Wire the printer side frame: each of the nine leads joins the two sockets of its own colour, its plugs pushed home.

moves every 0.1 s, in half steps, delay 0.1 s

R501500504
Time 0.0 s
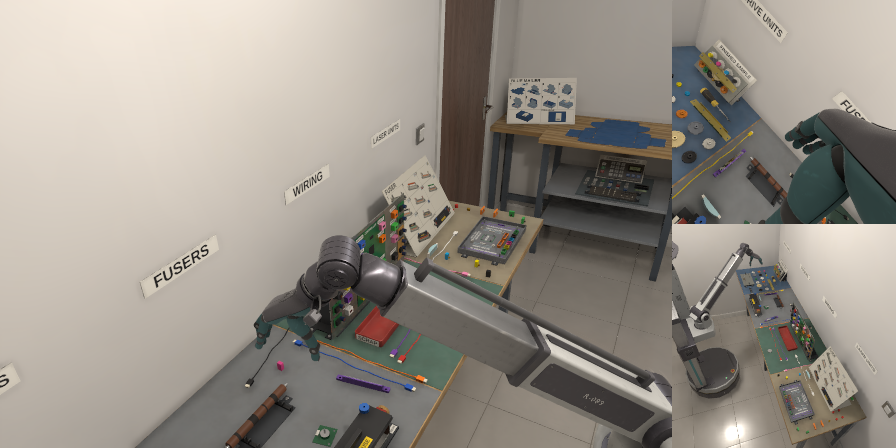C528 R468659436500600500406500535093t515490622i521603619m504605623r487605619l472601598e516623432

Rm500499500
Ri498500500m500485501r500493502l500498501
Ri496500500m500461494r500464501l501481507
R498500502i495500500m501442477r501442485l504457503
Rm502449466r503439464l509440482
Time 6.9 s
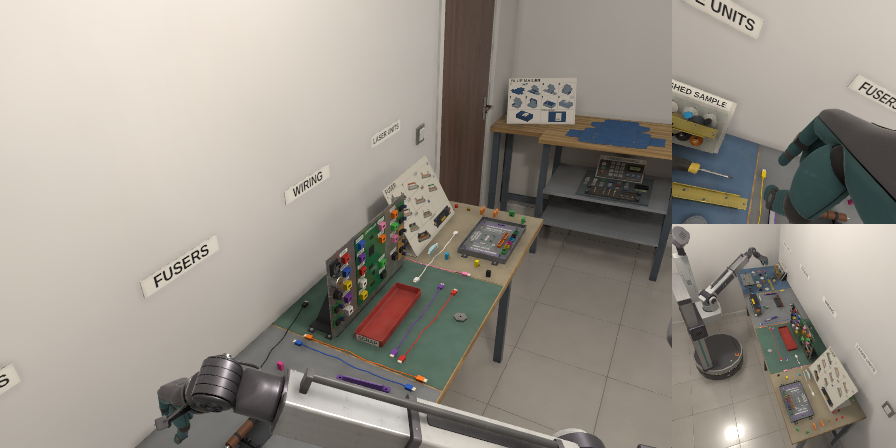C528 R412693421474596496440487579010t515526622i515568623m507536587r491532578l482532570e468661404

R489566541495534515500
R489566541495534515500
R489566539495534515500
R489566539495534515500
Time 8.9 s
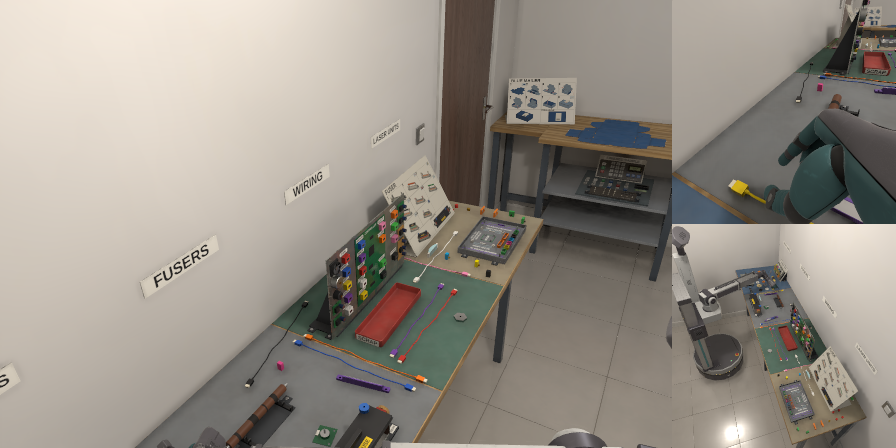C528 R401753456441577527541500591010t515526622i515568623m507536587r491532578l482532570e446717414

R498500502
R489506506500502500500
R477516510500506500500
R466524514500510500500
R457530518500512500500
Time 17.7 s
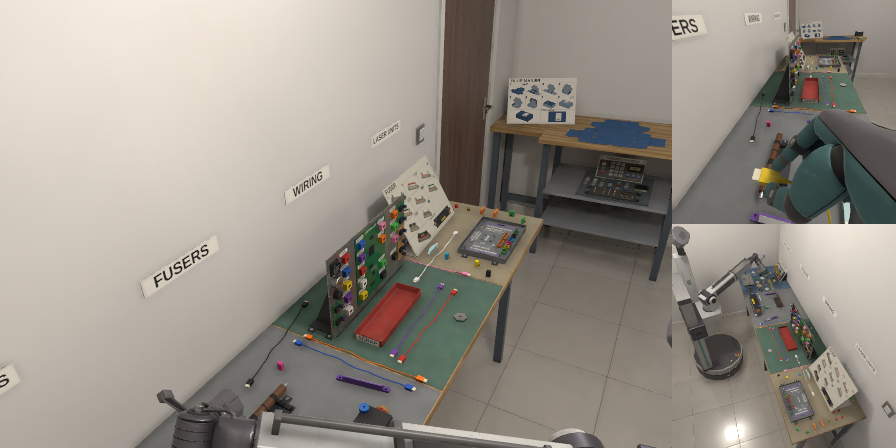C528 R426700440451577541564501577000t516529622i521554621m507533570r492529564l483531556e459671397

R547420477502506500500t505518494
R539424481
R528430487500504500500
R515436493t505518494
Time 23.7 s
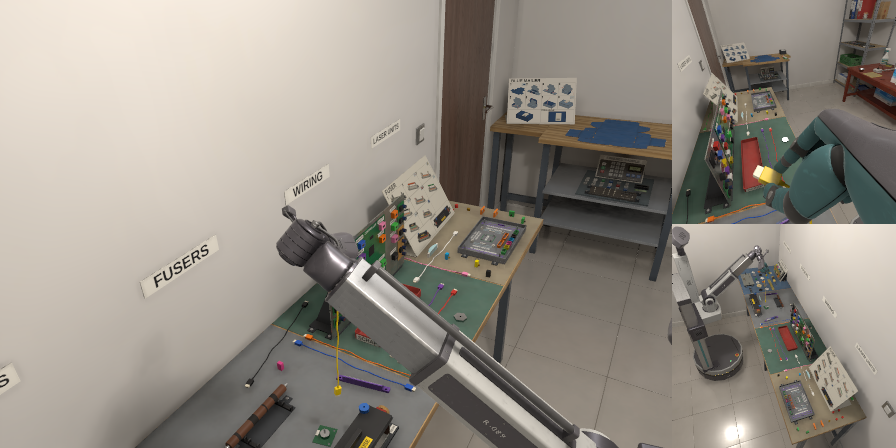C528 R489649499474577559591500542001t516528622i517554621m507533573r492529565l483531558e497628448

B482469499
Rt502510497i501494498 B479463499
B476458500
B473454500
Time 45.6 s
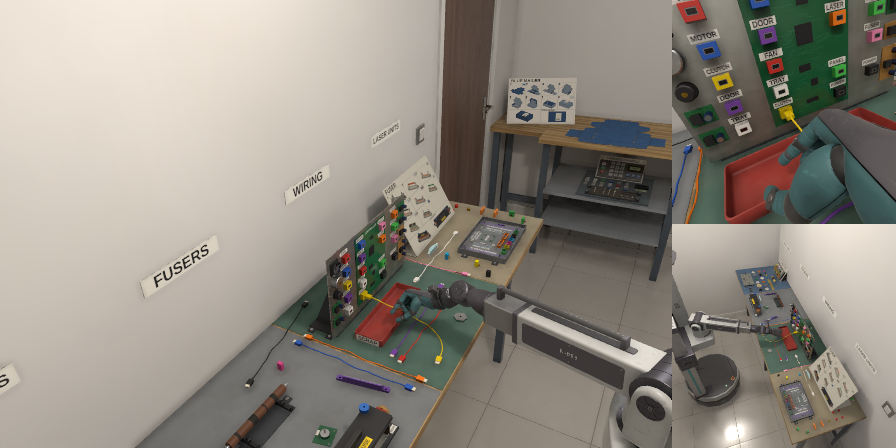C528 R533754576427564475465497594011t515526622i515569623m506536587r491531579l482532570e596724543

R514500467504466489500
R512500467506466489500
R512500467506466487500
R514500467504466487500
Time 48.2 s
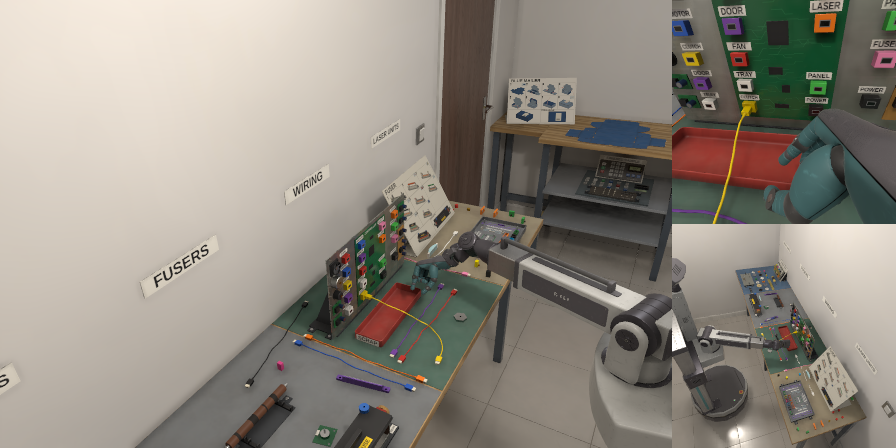C528 R556754617458577452424500565011t515526622i515569623m506536587r491531579l482532570e615717605

B506435500
B506439500
B506444499
B505451499
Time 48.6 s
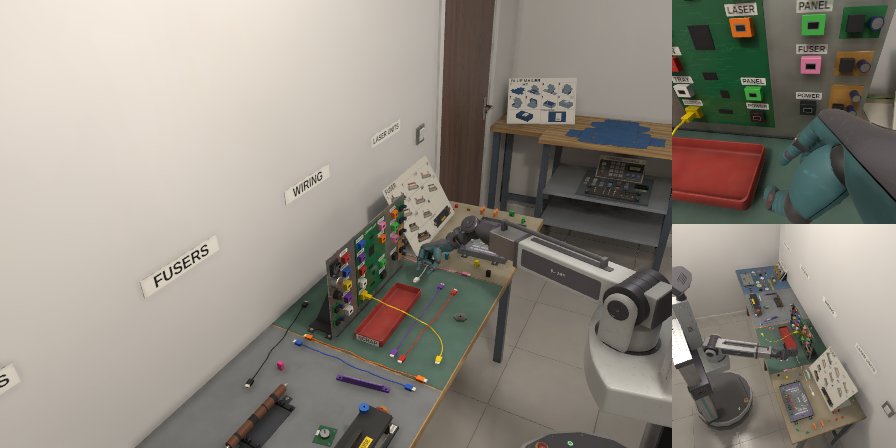C528 R564754644458577452425500566011t515526622i515569623m506536587r491531579l482532570e622717631

B504458499
B503466500
B502475500
B502485500
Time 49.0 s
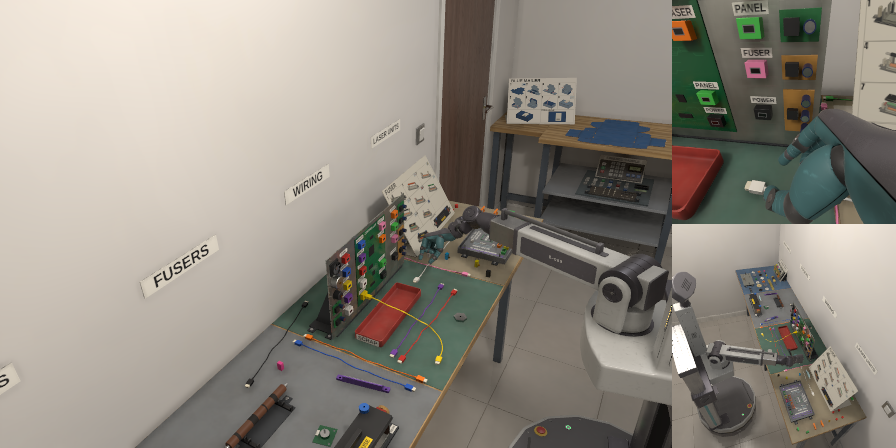C528 R568754658458577452425500566011t515526622i515569623m506536587r491531579l482532570e626717644

hold
hold
hold
hold
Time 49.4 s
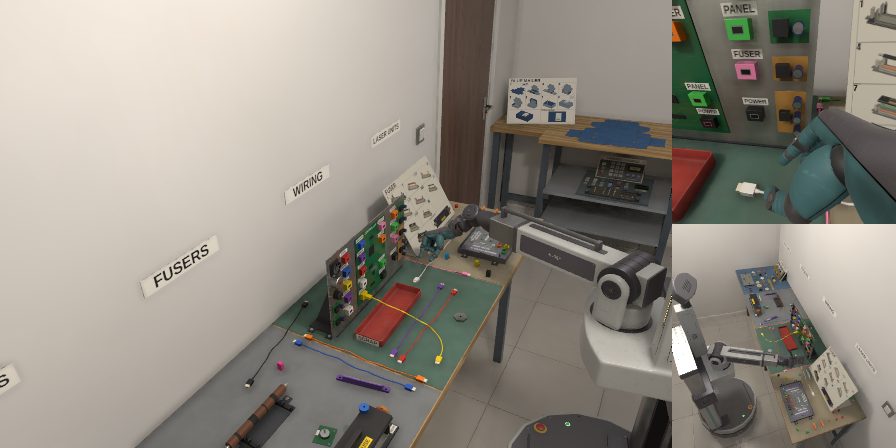C528 R568754660458577452425500566011t515526622i515569623m506536587r491531579l482532570e627717647

hold
hold
hold
R494500499500498500500
R487502498
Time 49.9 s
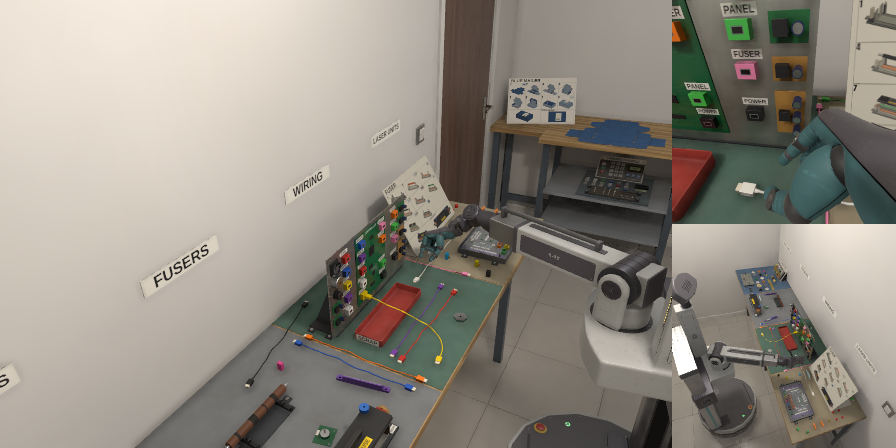C528 R568754660458577451424500565011t515526622i515569623m506536587r491531579l482532570e627717648

R489502498
hold
hold
hold
R491510494500496500500
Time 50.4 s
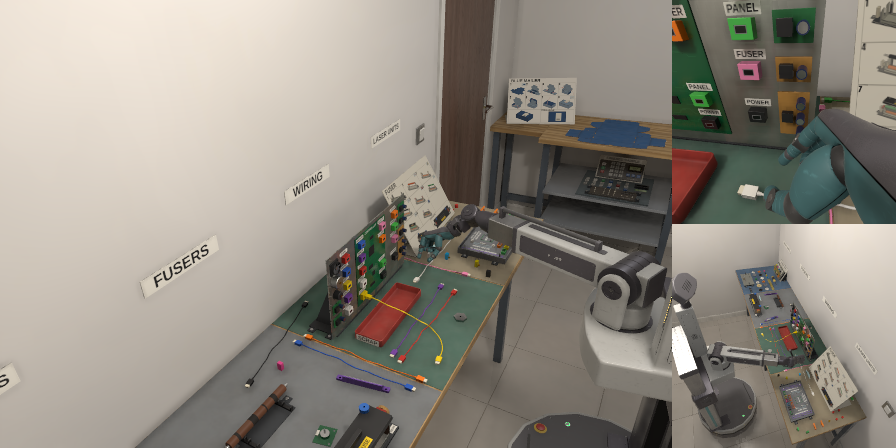C528 R567754659458577451424500565011t515526622i515569623m506536587r491531579l482532570e626717648

R483522483500492500500
R475534474500488500500
R470542469500488500500
R472544470500488500500
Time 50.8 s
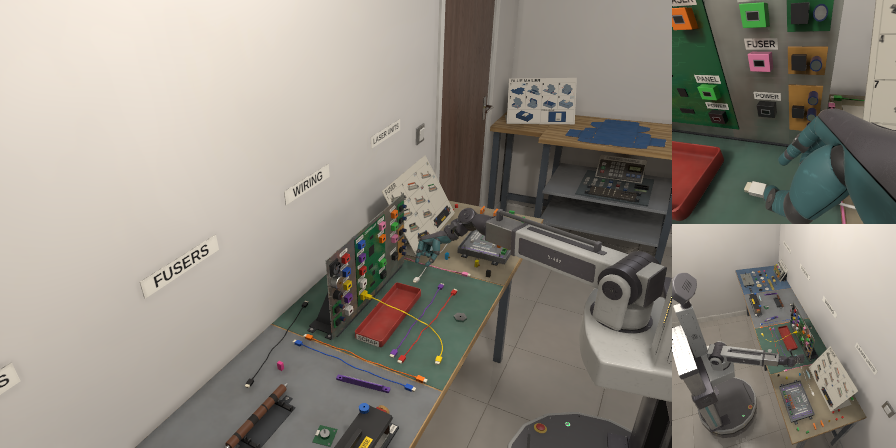C528 R563760655461577449420500560011t515526622i515569623m506536587r491531579l482532570e621723646

R480544477500490500500
R488542488
R495536497
R500524502
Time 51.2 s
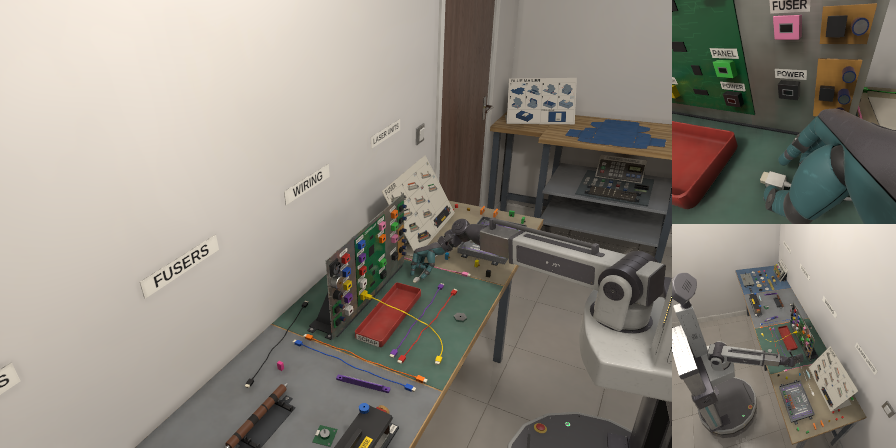C528 R560768651464577447417500555011t515526622i515569623m506536587r491531579l482532570e618729645

R500516502
R498510500500500498500t498500500
hold
Rt496500500
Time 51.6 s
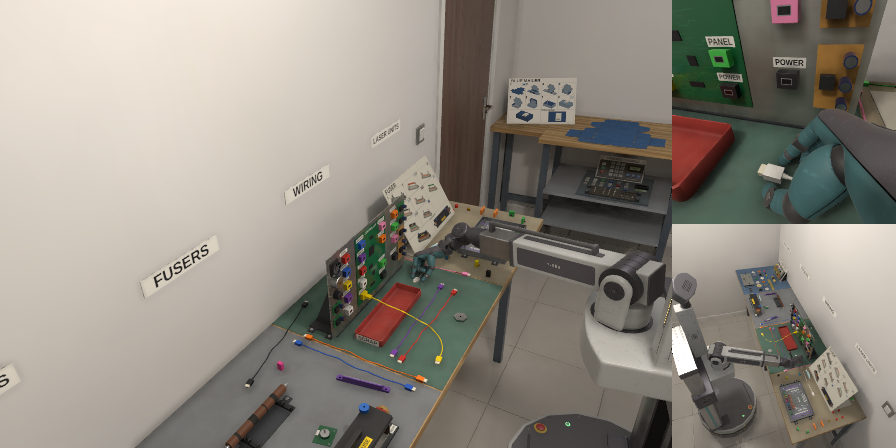C528 R560770651464576446417500555011t518527622i515569623m506536587r491531579l482532570e618731646

Ri499500500
Rt495500500
R497510496
R497510494t496501500i500497500
Rt497504500i500493499
R495510497t498504500i501493499
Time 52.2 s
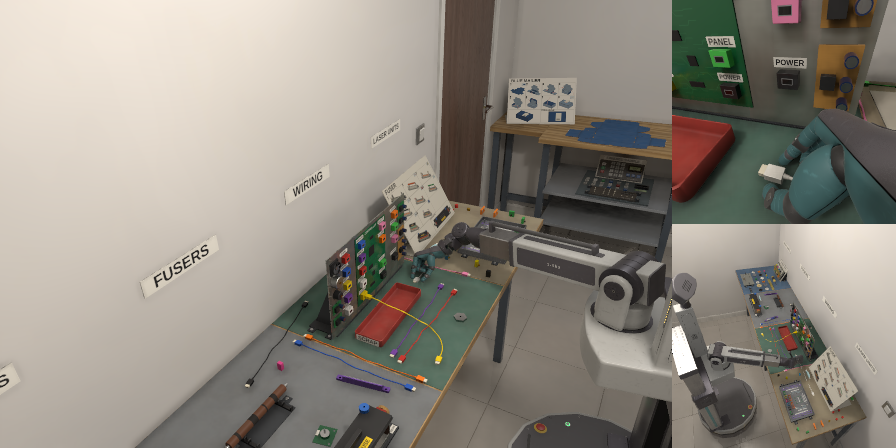C528 R560770651464577447417500556011t517527622i515569623m506536587r491531579l482532570e618731646

hold
Rt498504500i500497500
Ri500501500
Ri500501500
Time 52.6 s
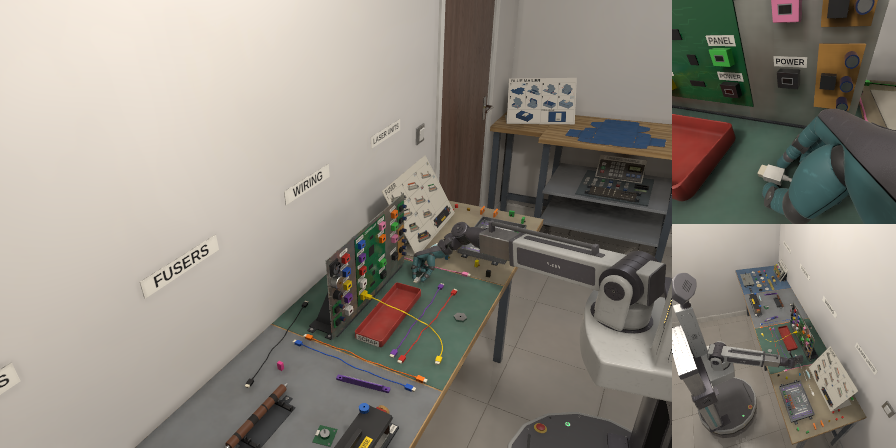C528 R560770651465577446417501555007t517528622i516563622m506536587r491531579l482532570e618731646

Rt497505500i500498500
hold
Ri500501500
Rt497506500i500499500
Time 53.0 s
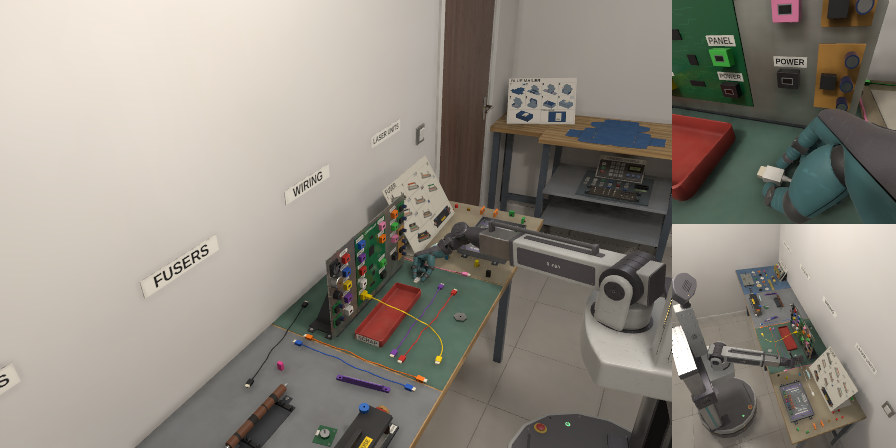C528 R560770651465577446417501555006t518528622i516562622m506536587r491531579l482532570e618731646

Ri501496499
Rt497506499
Rt497506499
Rt497505498i500499500r500500499
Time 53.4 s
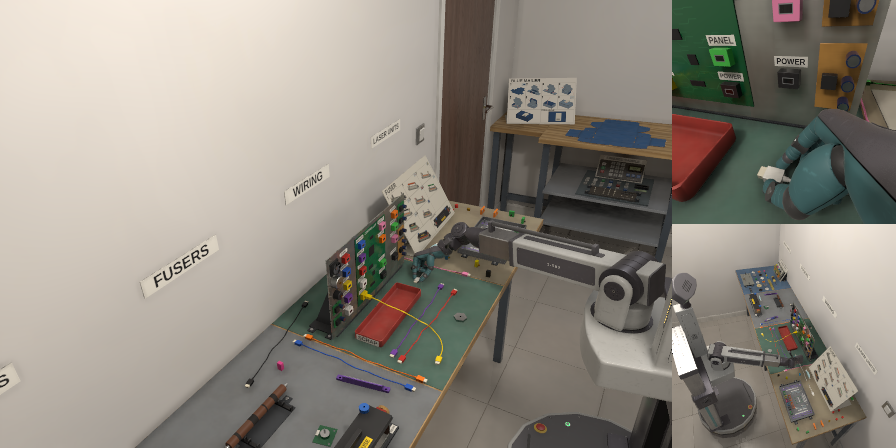C528 R560771651465577446417501555001t519531622i516560622m506536587r491531579l482532570e618731646

Rt498511496i501492498m500499497r500499496l501500497
Rt498517494i502486496m500498496l502499496
Rt498517494i502485496m500498496r501499496
Rm500498496r501499496l502500496
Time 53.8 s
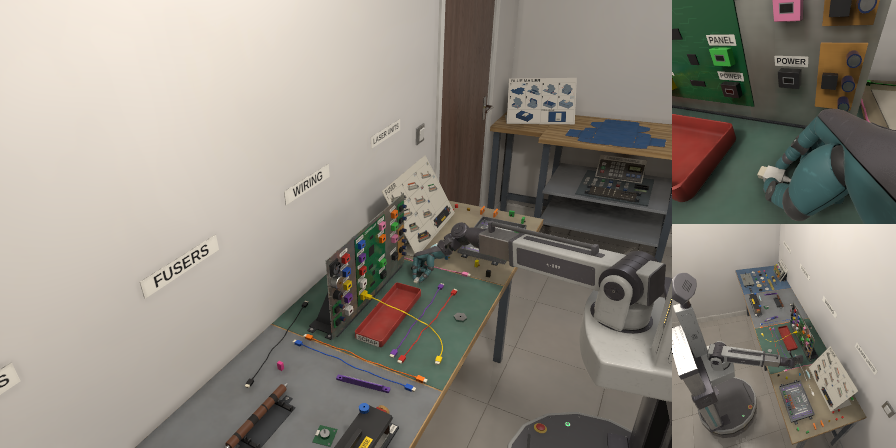C528 R560771651465577446417500555000t519533622i516559622m506535583r491531575l483531567e618731646

Rt498518494i502485495m500498496r500499496l502500496
R498506498m500499496r500499496l501499496
R498492500m501499496r500499496l501499496
R499474504m501499496r500499496l500499496
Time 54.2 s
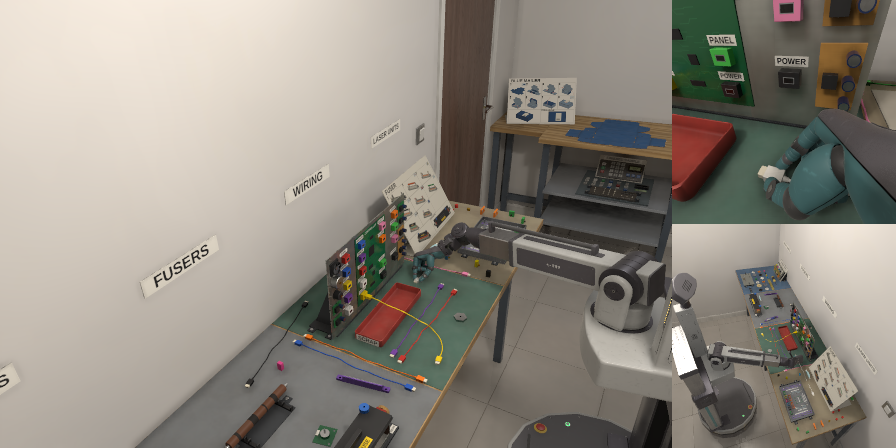C528 R560771650465577446417500555000t518533622i516559622m506533579r492530572l484531562e618731646

R507450519500508500500t500514495i503486496m500499496r500499496
R517434536500514500500t500509497i501491497m500499496r500499496l500500498
R524430553500522500500t500507498i501492498m500500496r500500496l500501499
R528428566500528502500t501507498
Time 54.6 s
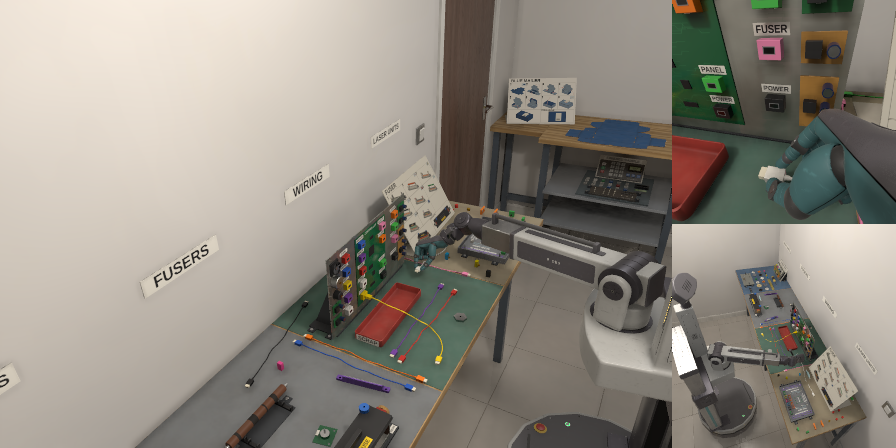C528 R562759656461577449421500561000t516534622i516560622m507532574r492528567l483530558e620723647

R534428573500530502500t501509497i501490497m500501498
R534428573500530500500t502511496i502488497m500500498r500500497
R534428573500532500500t501513496i502487497l501500500
R533428571500532500500t501515495i502486496
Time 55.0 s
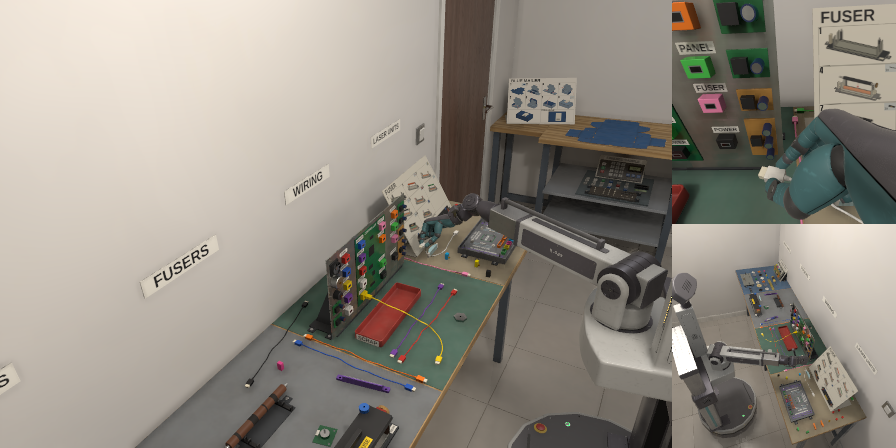C528 R569743672450577459437500577000t517534622i516560622m507533571r492529565l483531557e627710651

R531428572500532500500t501517494i502485495
R532430574500532500500t502518493i503485495
R532430574500532500500i503484495
R531428572502532500500m500500499
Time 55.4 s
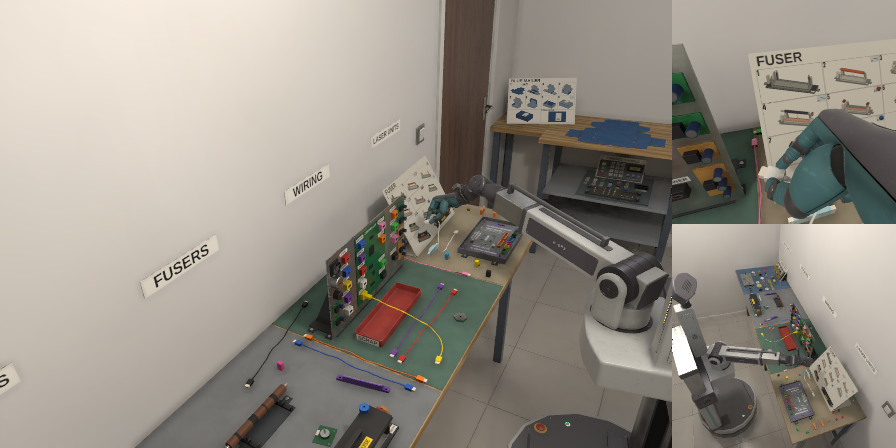C528 R576727688442576472457501590000t517534622i517559622m507532571r492528565l483531557e632697657

R531428572502534500500
R531428572500534500500
R531428572500532500500
R529430572502532500500
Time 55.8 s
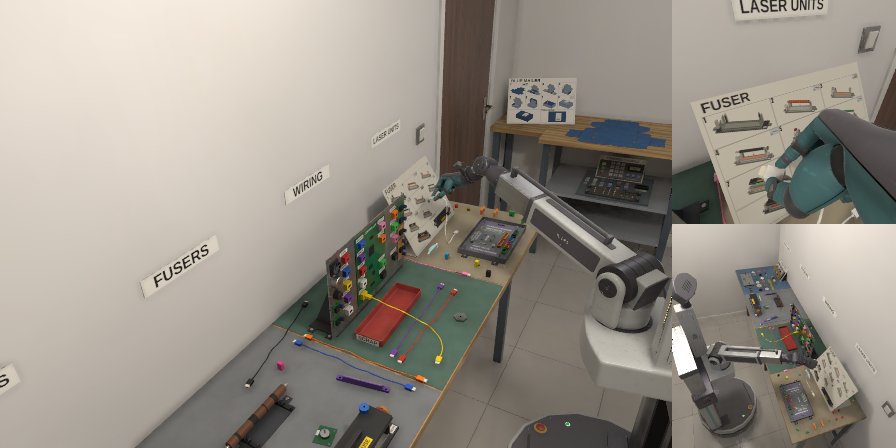C528 R585709707437576489483501599000t517534622i517560622m507532570r492528565l483531557e635680664

R529430572502532500500
R529428572500532500500
R529428572500532500500
R529428572502530500500t503516494
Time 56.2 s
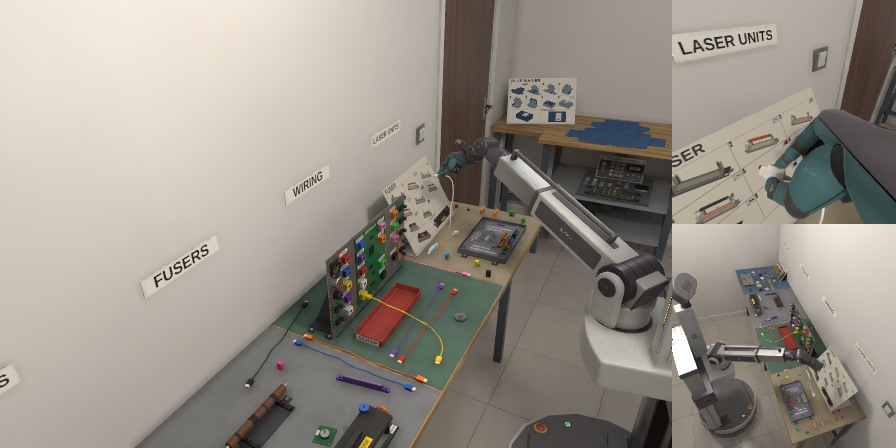C528 R592693723436577504507501600000t517534622i517560622m507532570r492528565l483531557e635666672

R526428566502528500500
R522430557500526500500
R513428536500516500500
R505428517502508500500
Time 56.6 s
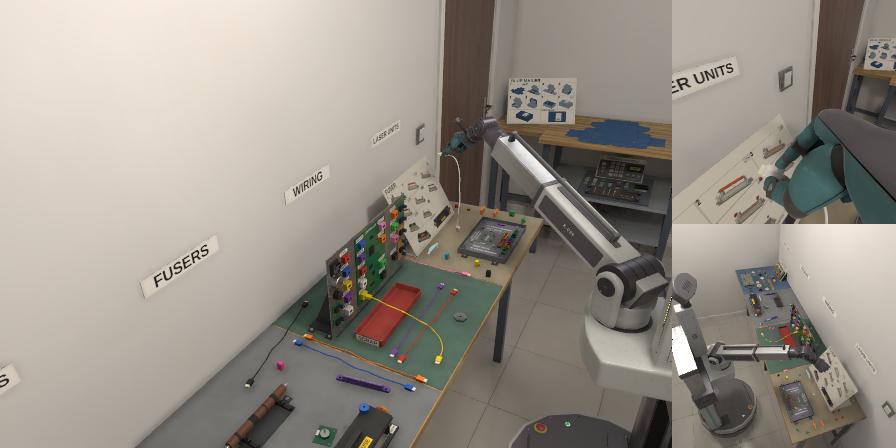C528 R597678735437576515524501597000t519534622i517560622m507532570r492528565l483531557e634651679

R500432500502504500500t500511496i500488497r500500498
R497438484500506500500t500507498i500493498
R496446456500516500500m500500501r499501498l500500501
R497450425500528500500m500500502r499501499l500500502
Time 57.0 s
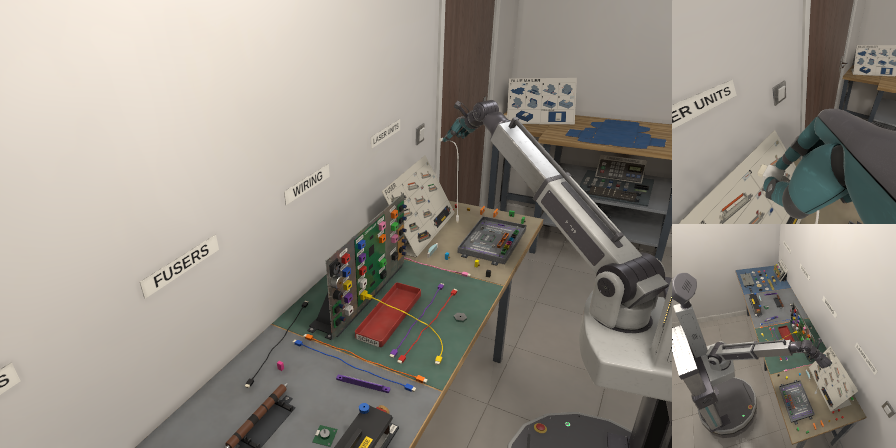C528 R598665734438576518529500596000t519533622i516559622m507532570r492528565l483531557e634642678

R497458407500534498500t500510497
R496466401500538498500t500511496i501491497l501500501
R494478401500538500500t500513495i502489497m500500499r500500498
R494490401500538500500t500514495i502487496
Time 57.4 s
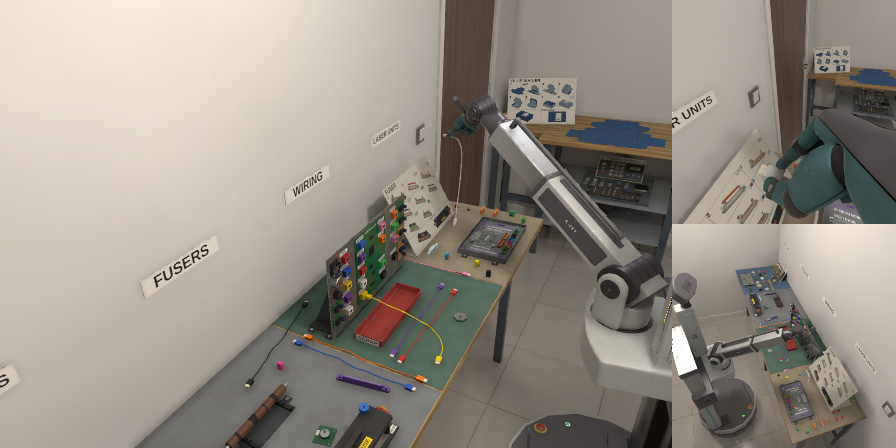C528 R598656712446576536556500583000t519534622i516560622m507532571r492529565l483531557e624634652

R497504403500538498500t500515495i502485496
R495514405500536498500t500516494i503483495
R494522412498534500500
R496528419498532500500
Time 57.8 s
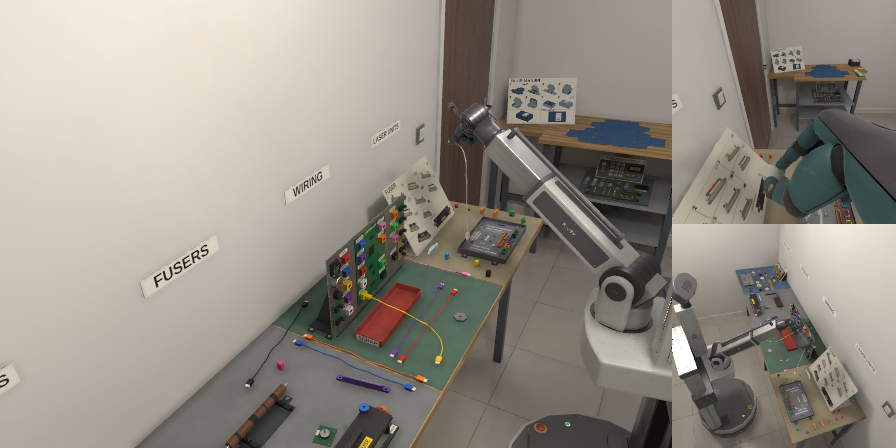C528 R598657694456576548574500567000t519534622i516559622m507532570r492529565l483531557e617635637

R496528432498526498500t500517493i502485495
R496526444500522498500
R496522456498518498500
R496518466498514498500
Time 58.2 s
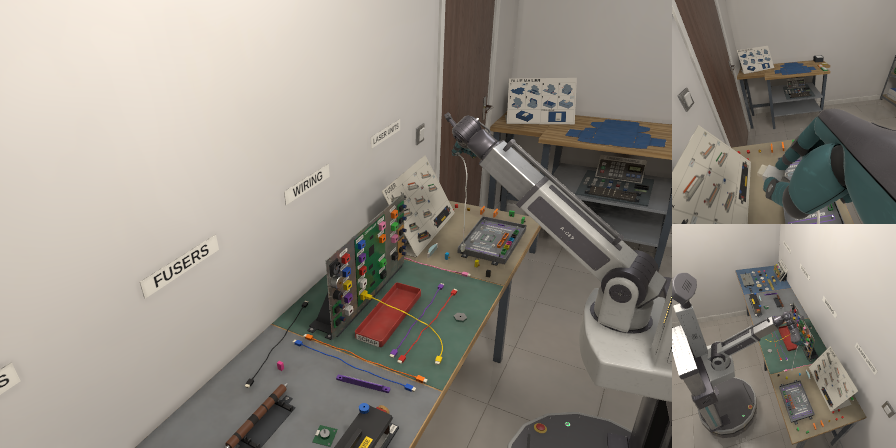C528 R598662680466576556585500552000t519533622i516558622m507532570r492529565l483531557e610640624

R496512478498510498500
R498508486t500515494i502488496l501500500
R497504494500502500500t500510497i501493498m500500499
Rt499508498i501494499m500501500l500500501
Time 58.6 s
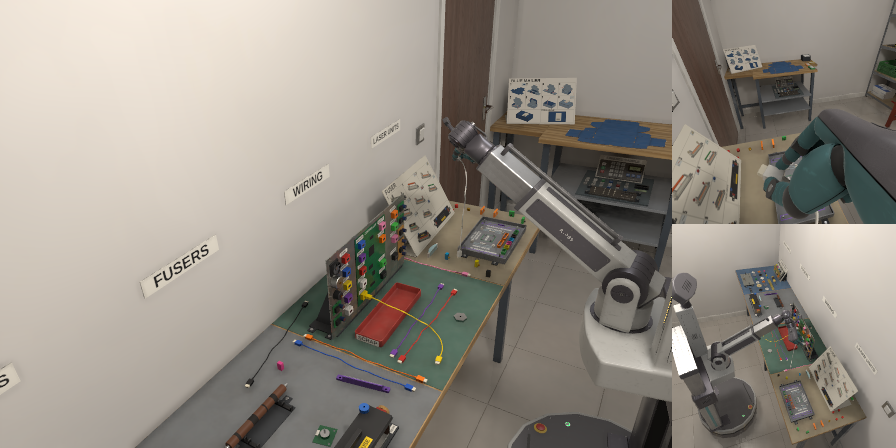C528 R598664676470577557588500547000t519534622i516559622m507532570r492529565l483531557e607642619

Ri501493498m500500501
Ri501492498m500500502l500500502
Rr500501499
hold
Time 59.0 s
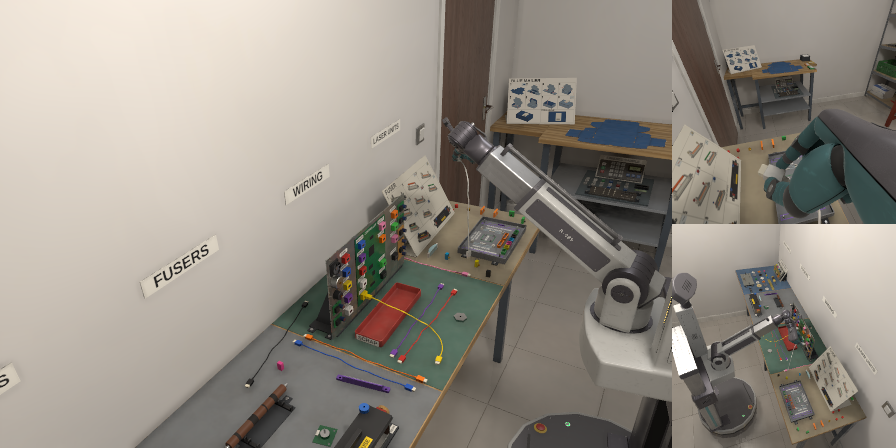C528 R598665676470576557589500546000t518534622i516560622m507532572r492529564l483531557e606642619

R498502502
hold
hold
hold
